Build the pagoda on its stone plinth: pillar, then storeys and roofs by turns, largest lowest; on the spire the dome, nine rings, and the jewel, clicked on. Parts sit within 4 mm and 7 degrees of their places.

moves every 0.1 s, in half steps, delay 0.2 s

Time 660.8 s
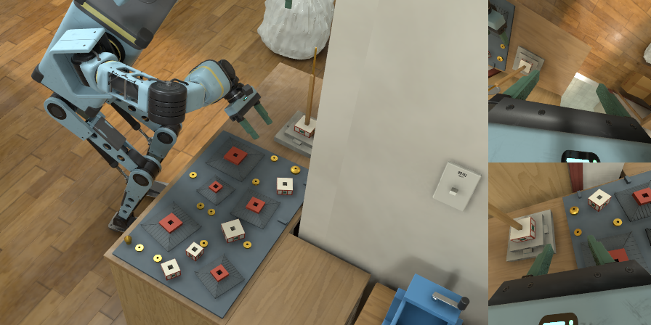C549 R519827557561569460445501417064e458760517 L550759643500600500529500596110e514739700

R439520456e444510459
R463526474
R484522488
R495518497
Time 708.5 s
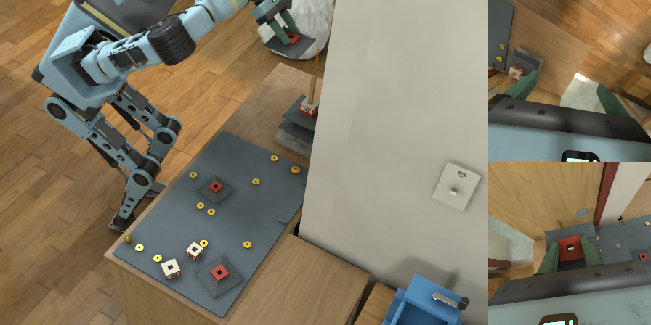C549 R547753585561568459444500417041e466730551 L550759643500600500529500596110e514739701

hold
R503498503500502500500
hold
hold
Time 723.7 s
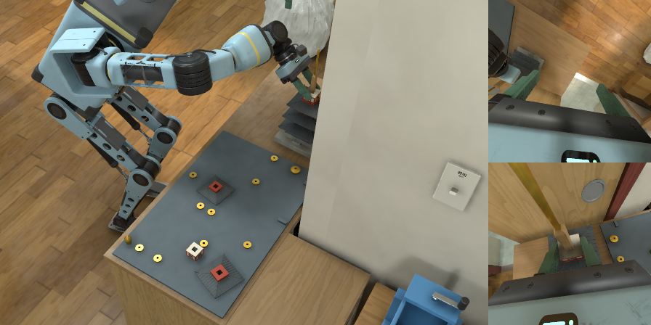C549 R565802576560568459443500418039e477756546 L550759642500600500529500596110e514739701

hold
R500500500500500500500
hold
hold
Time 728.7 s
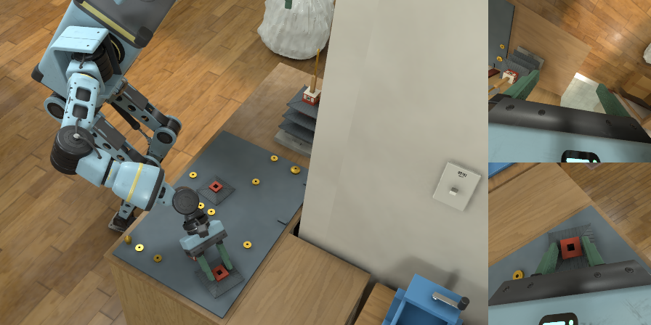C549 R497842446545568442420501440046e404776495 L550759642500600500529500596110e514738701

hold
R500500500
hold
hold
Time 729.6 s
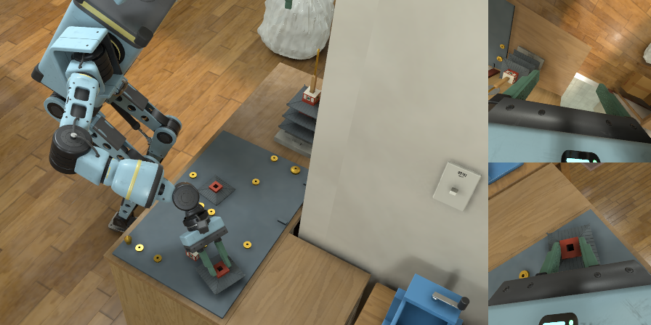C549 R498835448545568442420501440035e402775495 L550759642500600500529500596110e514738701

R534436601500494500500
R538440608500494500500e523476501 Le499500499
R538440608501492501500
R538438608501492501500
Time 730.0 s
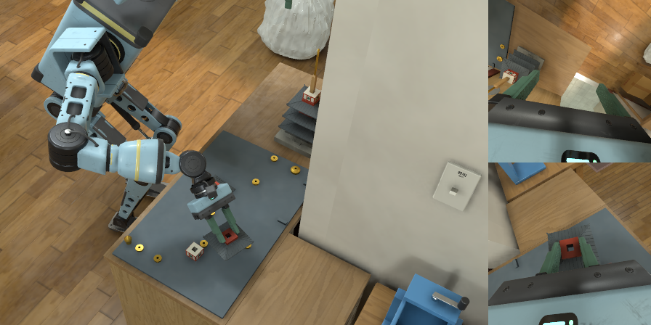C549 R505819472548568445423501436035e403772495 L550759642500600501529500596110e514738701

R538438608500494500500
R538438608500494500500e558464510
R539440610500492500500e562458515
R539438610500492500500e563452519
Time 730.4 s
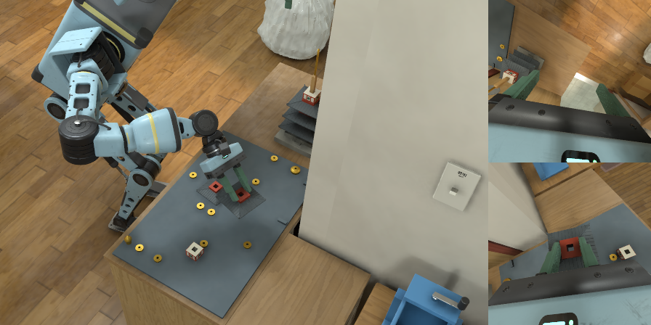C549 R512807492550569447426501432035e413765496 L550759642500600500529500596110e514738701

R538438608500492500500e569452526
R538438608500492500500e572452532
R538440608501492501500e573452539
R539438610500494500500e573452545
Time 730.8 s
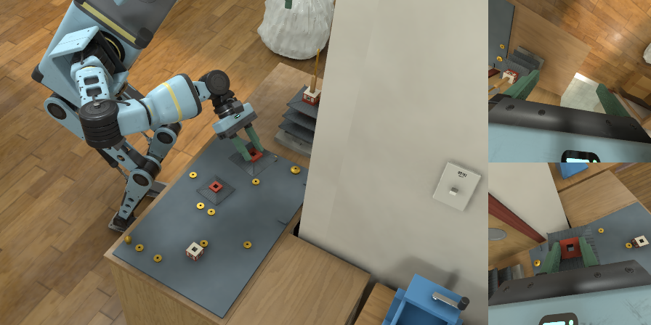C549 R520794516553568449430500428035e428755502 L550759642500600500529500596110e514738701

R539440610500494500500e571452552
R539438610501492499500e568450560
R538438608501492499500e563452564
R536438610500492500500e561454571
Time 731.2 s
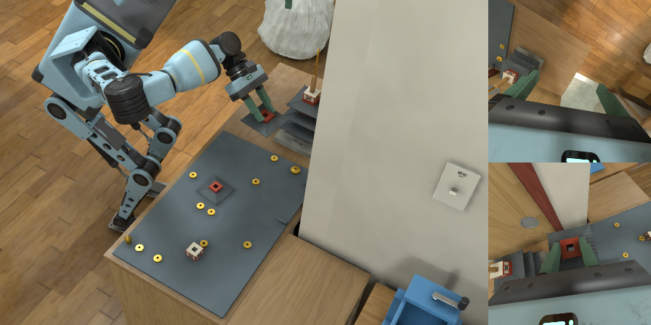C549 R529780540555569452434500425035e444744513 L550759642500600501529500596110e514739701

R538438611500492500500e559458578
R541440608500492500500e555464582
R544438609500492497500e549464588
R547440600499492499500
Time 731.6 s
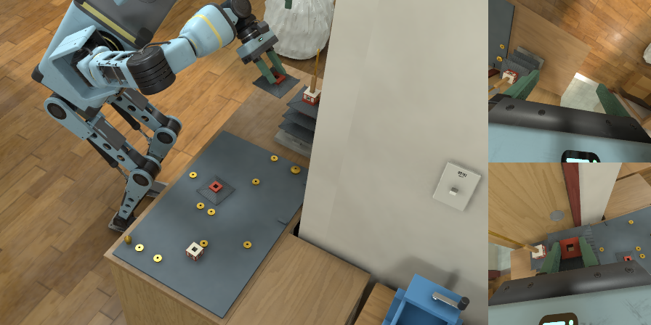C549 R539765566558569456439500421035e457735530 L550759642500600501529500596110e514739701

R548442589500492500500
R542456565500494500500
R533468540500496497500
R522482521
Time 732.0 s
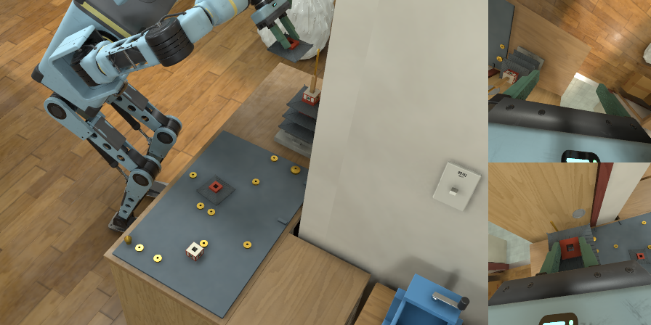C549 R547754583560568458443500418035e465730549 L550759643500600500529500596110e514738701

R512490511
R505496503500498500500
R503498503
hold
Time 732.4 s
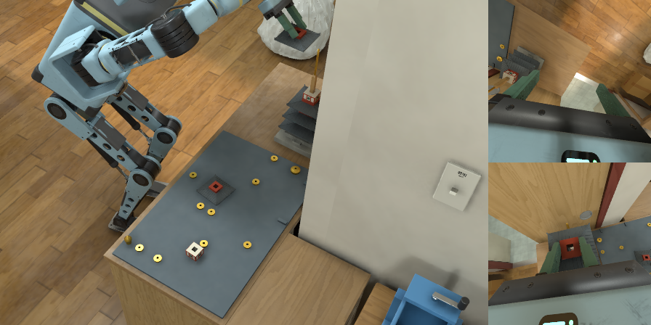C549 R551751586561568459444500417035e467729553 L550759642500600500529500596110e514738701

hold
hold
R513500488
R531500478
R552500465
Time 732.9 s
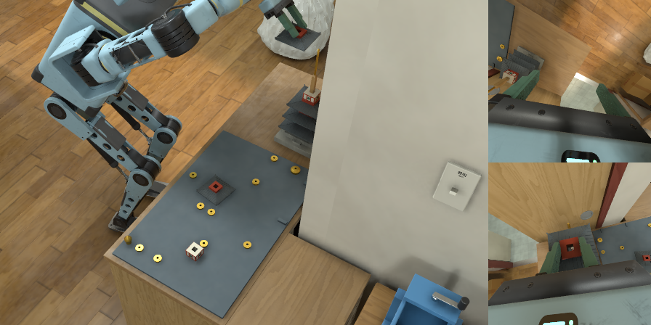C549 R551751586561568459444500417035e467730553 L550759642500600500529500596110e514738701

R562502458
R552512465
R531520478499502499500
R515530489
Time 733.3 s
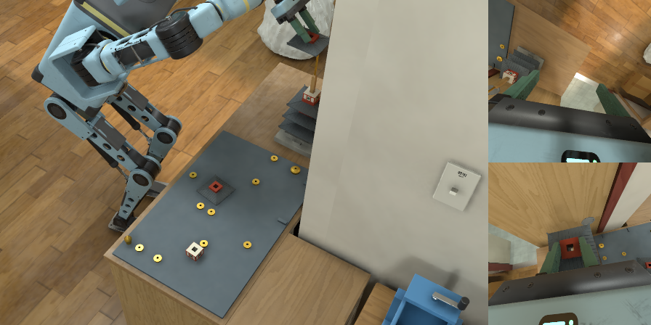C549 R563752577561568459444500417035e471734555 L550759642500600500529500596110e514738701

R503542497500500500500
R500562500
R500578500
R500578500
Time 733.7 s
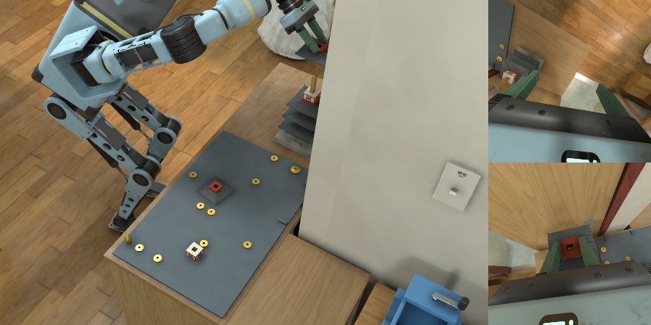C549 R565760576561568458443500418035e472738553 L550759643500600500529500596110e514738701

R500566500
R499550501e503514492
R499538501
R499538501
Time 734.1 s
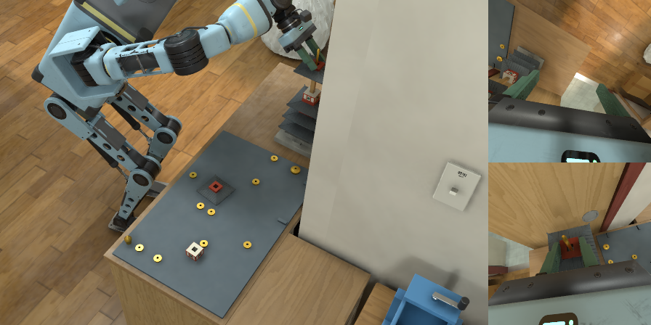C549 R565777576560568458443500418035e474743550 L550759642500600500529500596110e514738701

R500546500
R500556500
R500562500
R500550500
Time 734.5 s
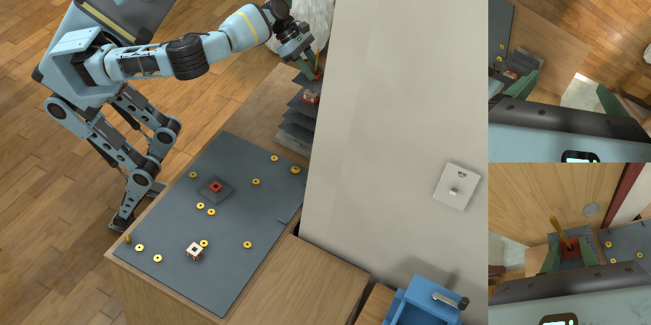C549 R565787576560568459443500418035e475747548 L550759642500600500529500596110e514738701

R500530500
R500512500
hold
hold
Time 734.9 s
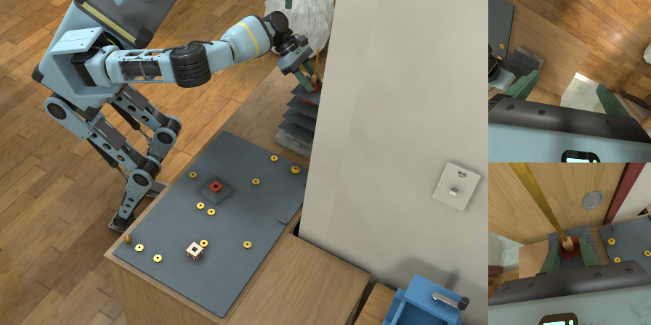C549 R565794576560568459443500418035e476751547 L550759642500600500529500596110e514738701

R500502500500500500510
hold
hold
hold
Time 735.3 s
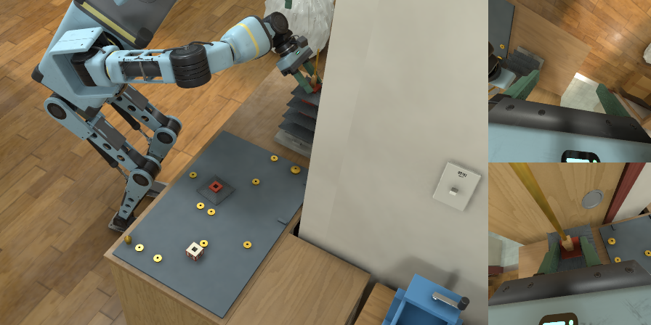C549 R565794576560568459443500418045e476751547 L550759642500600500529500596110e514738701

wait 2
R488492508
R476484516
R461478516500502500500
R453478507500506500500e484470491
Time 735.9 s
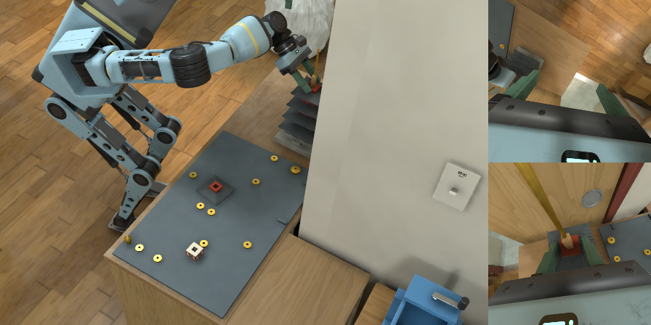C549 R562793578560568459443500418045e475750547 L550759642500600500529500596110e514738701

R448488472500512500500e479478473
R444504432501522501500e472494450
R440520406501534501500e470502446
R435528394500542500500e470504449
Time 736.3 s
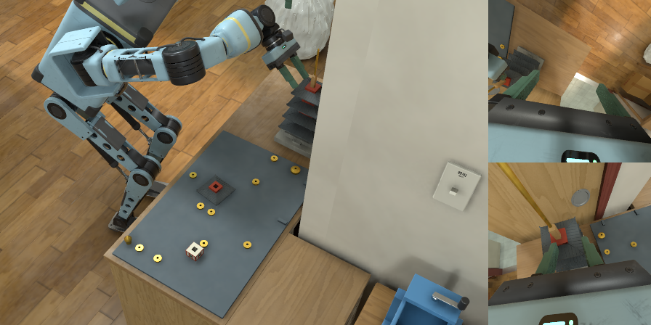C549 R551791572556568453436501423045e471746540 L550759643500600500529500596110e514739701

R431532393499544501500e469510447
R429534391499544501500e466514447
R431536393500542500500e463516447
R431536393500542500500e460518447
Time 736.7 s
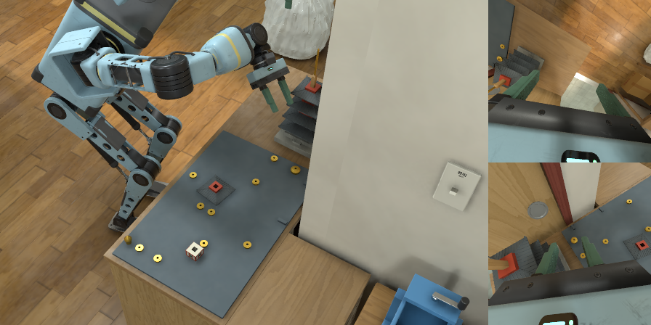C549 R536797549538569438415500447045e463748529 L550759643500600500529500596110e514739701

R431536396500540500500e462522451
R432538397500540503500e456522451
R432536397500540503500
R431534398500542500500
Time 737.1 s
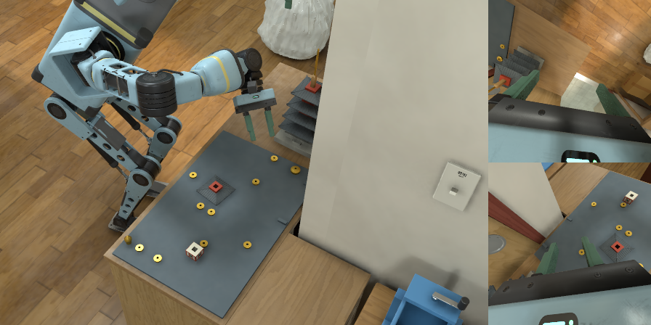C549 R519807523515569429402500479045e454752517 L550759642500600500529500596110e514739701

R431534398499540499500
R431534398500540500500e451520463
R431536398500540500500
R432534400500540500500
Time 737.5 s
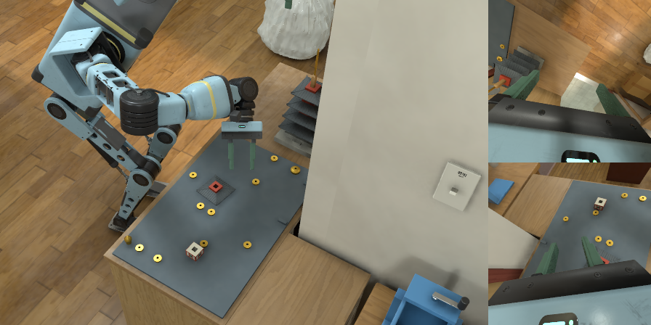C549 R504814501493569428401500510045e444758508 L550759642500600500529500596110e514738701

R432536400499540501500
R432536400499540501500
R432536403500540500500e466522483
R434536406500538500500e475518487
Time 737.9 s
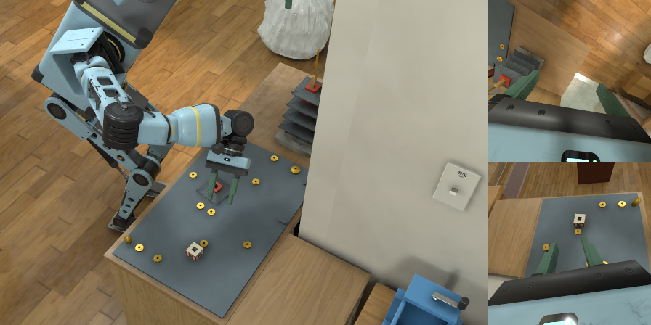C549 R491821482474569432407500536045e434764502 L550759642500600500529500596110e514738701

R445538420500534500500
R459542443500526500500
R478538466500514500500
R492528485
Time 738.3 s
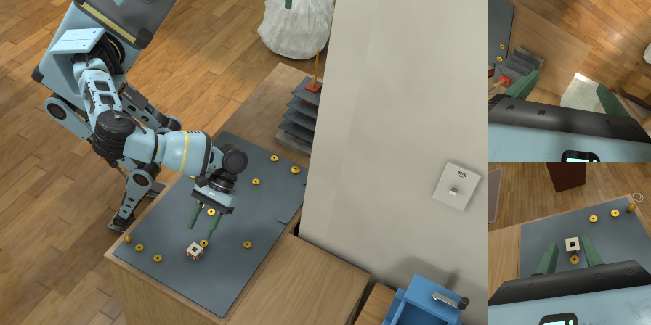C549 R479830464457569442419499559045e430768500 L550759642500600500529500596110e514739701

R497516497
R500508500
hold
hold
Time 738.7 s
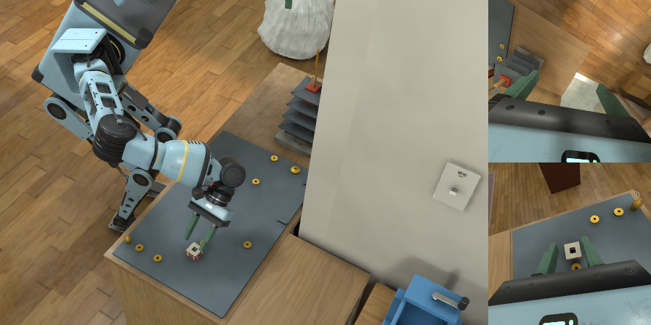C549 R477834462456569443420500560045e430770499 L550759643500600500529500596110e514739701

hold
R499516501
R497534500
R497540497
R500538500499498499500
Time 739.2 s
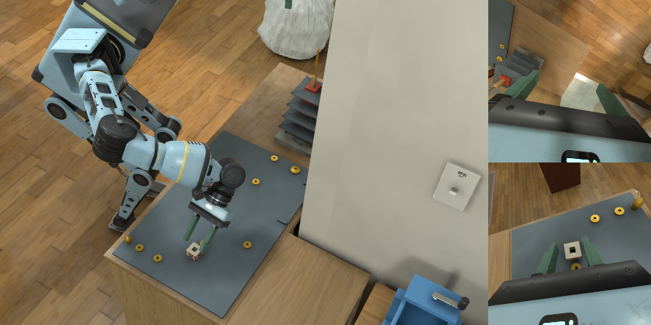C549 R477838463456569443420499560045e431772499 L550759643500600500529500596110e514739701

R501526501
R500514500500500500500
R500504500
R500502500
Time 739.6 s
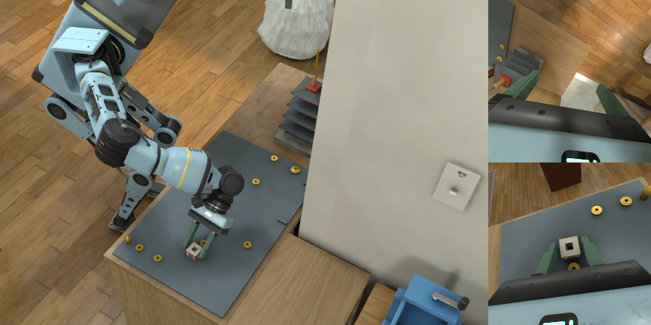C549 R477844462457569442420500560045e432774500 L550759642500600500529500596110e514739701

R500500500500500500479
hold
hold
hold
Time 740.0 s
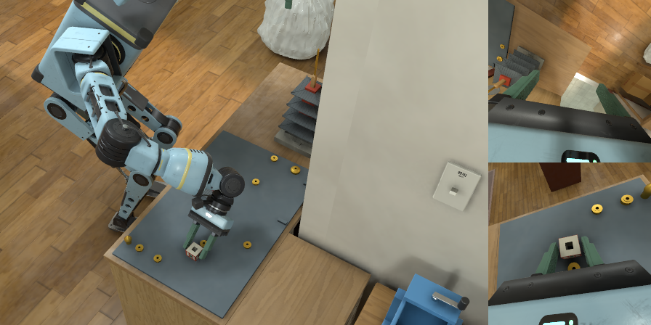C549 R477844462457569442420500560034e432774500 L550759642500600500529500596110e514739701

hold
hold
R500482500
R503462506500498500500
R518444527500490500500e494468500
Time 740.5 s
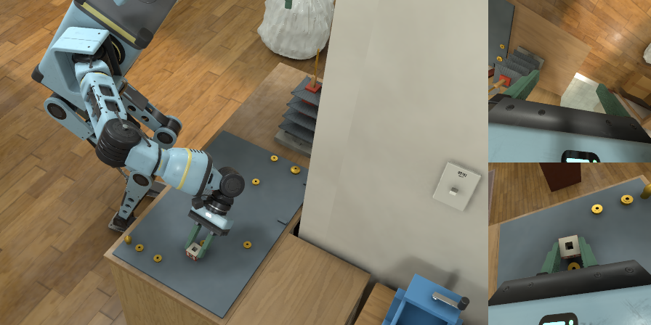C549 R477843462457569442420500560034e432774500 L550759642500600500529500596110e514739701

R534432550500480500500
R551426572500470500500
R562428587500464500500
R566430594499462501500
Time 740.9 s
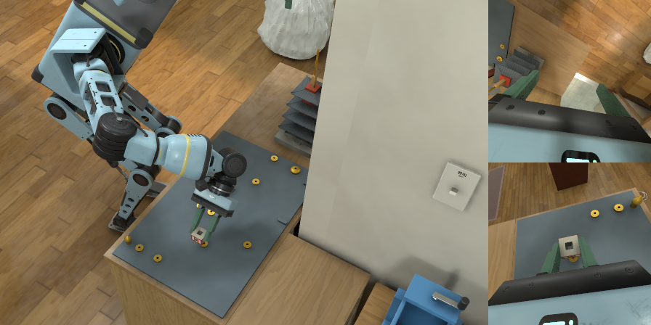C549 R486827475468569435410500544034e431767500 L550759642500600500529500596110e514739701

R567432596500464503500e536460522
R567434596501464501500e540458526
R568432597501462499500e541456531
R565434597500462500500
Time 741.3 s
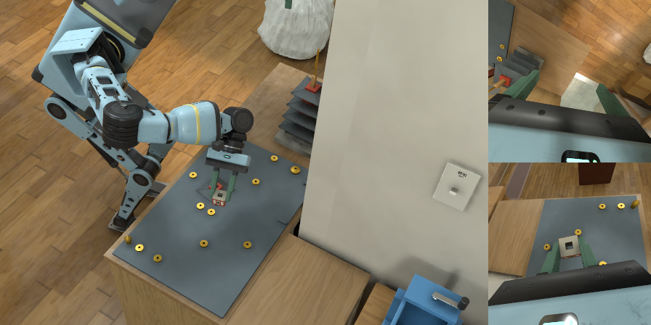C549 R499813493485569429402500521034e438759505 L550759642500600500529500596110e514738701

R567432596500462500500
R567432596501462501500
R567432599500462500500
R567432599500462500500e538456549
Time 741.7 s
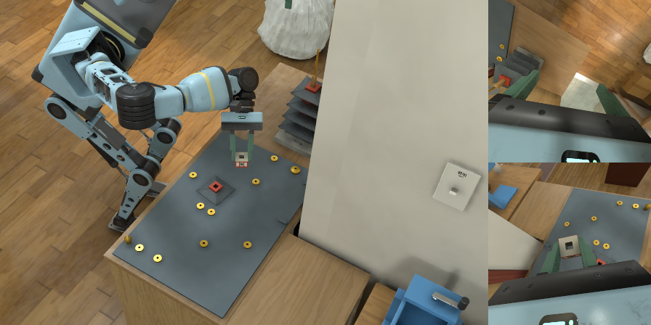C549 R513798514506569428400500492033e447750512 L550759642500600500529500596110e514738701

R567432599500462500500
R567432599501462499500
R568434600501460499500
R568432600500460500500
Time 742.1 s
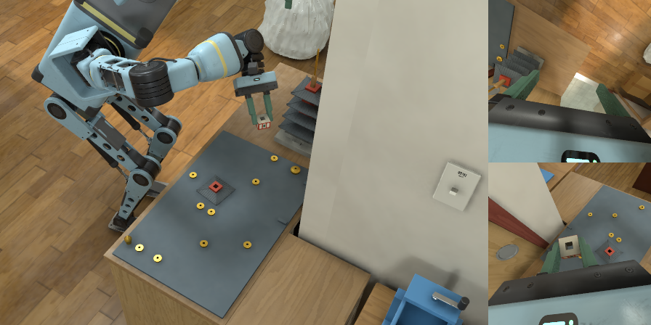C549 R528783536526569432407500464033e456742524 L550759643500600500529500596110e514738701

R567432601500462500500
R565434603500462500500e528470564
R564434601500460497500e526472565
R563434597500462497500e523478565
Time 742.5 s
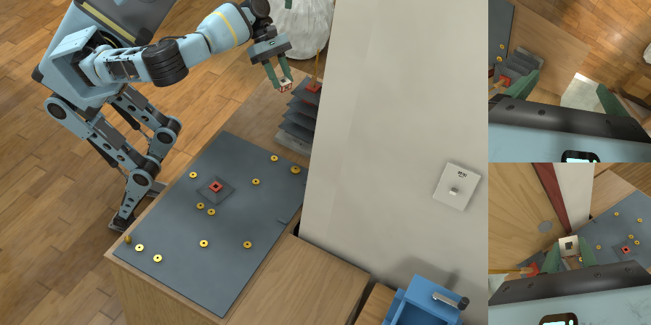C549 R542768558545569443421499438033e463736537 L550759643500600500529500596110e514738701

R556442589500466500500
R543456569500474500500
R530470546500482497500
R517484525500490497500
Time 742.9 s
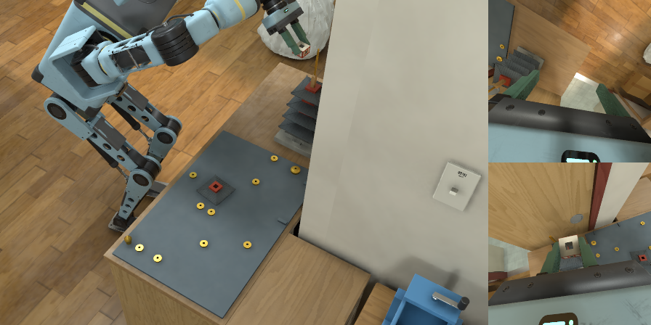C549 R554756577558568455439500421033e468732551 L550759643500600500529500596110e514739701

R508490512500494500500
R505494506
hold
hold
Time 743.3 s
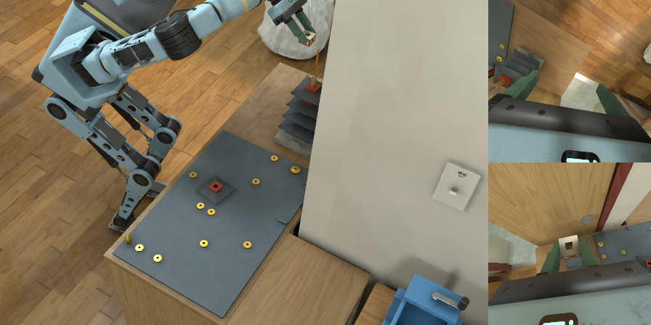C549 R557753581561568459444500417034e469732554 L550759642500600500529500596110e514739701

hold
hold
R513502491
R527504482
R535508476
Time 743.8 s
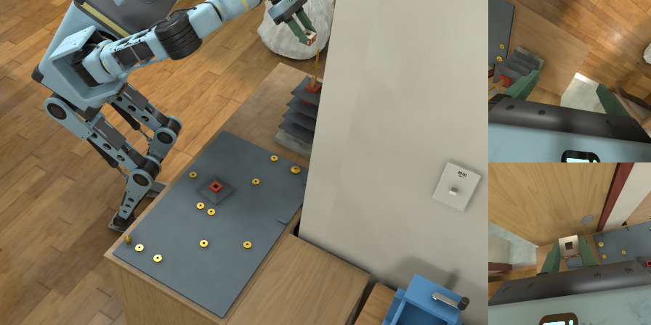C549 R558753581561568459444500417034e469732554 L550759643500600500529500596110e514739701

R532514476
R522524486
R506536495
R500554500
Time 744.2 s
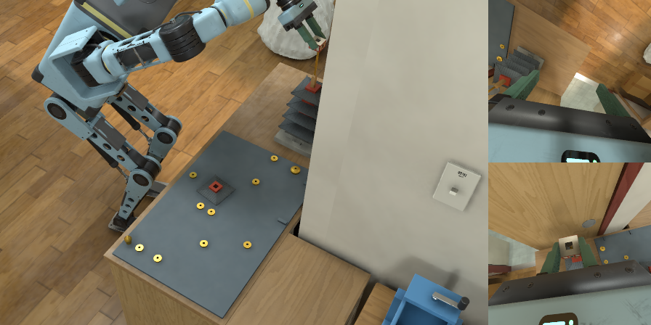C549 R565756576560568459444500417033e472735555 L550759642500600500529500596110e514739701

R500568500
R500576500501500501500
R500574500
R500560500
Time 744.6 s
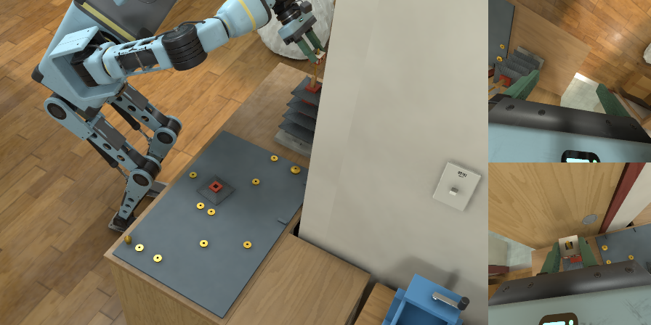C549 R565772576560568459444500417033e473741551 L550759642500600500529500596110e514739701

R500540500
R500532500
R500532500e503508497
R500540500e503508497
